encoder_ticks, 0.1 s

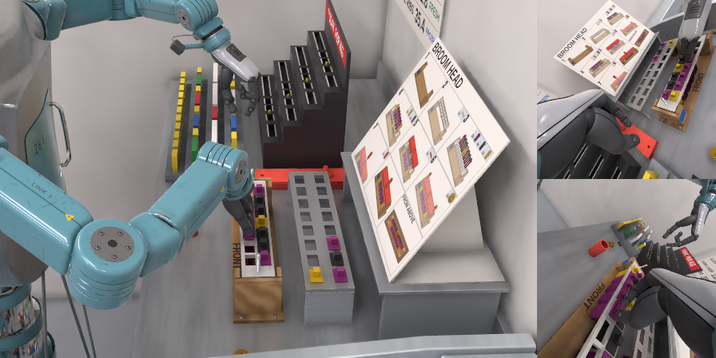R joints 69 35 -74 102 72 -54 -33, 496 -53 106, 30 0 -95, 2 100 0, 0, tips 15 36 124, 16 59 125, 6 44 63. L joints 76 64 -66 119 67 -67 30, 488 237 203, 0 0 -100, -90 43 0, 9, tips 16 -30 124, 15 -64 125, 7 -44 74. Torso joints 320. Base. Camera 461 -1185 899, 5 85 -52, 100 -5 2
2836,2448,1211,3207,2868,1434,1672,0,15,36,124,16,59,125,6,44,63,2914,2772,1300,3405,2812,1291,2387,9,16,-30,124,15,-64,125,7,-44,74,320,0,0,2048

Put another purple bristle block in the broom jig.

2833,2447,1210,3204,2866,1438,1670,0,15,35,124,16,60,125,6,44,63,2914,2773,1300,3405,2812,1291,2387,9,16,-30,124,15,-64,125,7,-44,74,320,0,0,2048
